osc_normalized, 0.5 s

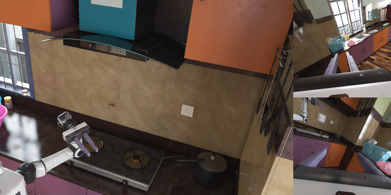R 462 -346 1062, 46 89 -7, 88 -44 21, 128. L 407 317 1317, 89 -40 -23, -44 -88 -16, 33. Camera 938 -543 2130, -28 85 -45, 93 35 9

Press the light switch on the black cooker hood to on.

[0.000, 0.000, 0.000, 0.000, 0.000, 0.000, -1.00, 0.031, 0.525, 0.575, 0.010, -0.217, 0.436, 1.00]
